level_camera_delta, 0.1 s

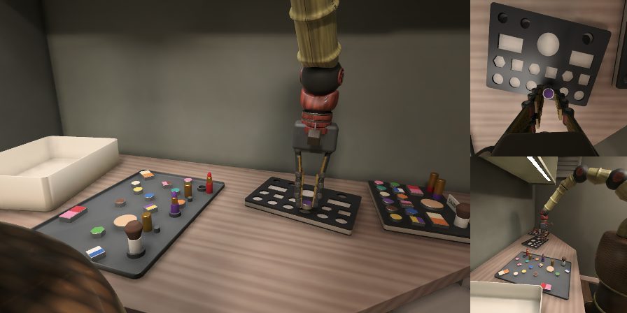R 179 292 599, 0 100 0, 97 0 -26, 24. Base. Camera 350, 1 31 95, 100 -2 0

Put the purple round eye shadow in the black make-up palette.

R499503502500500500492 B500500500
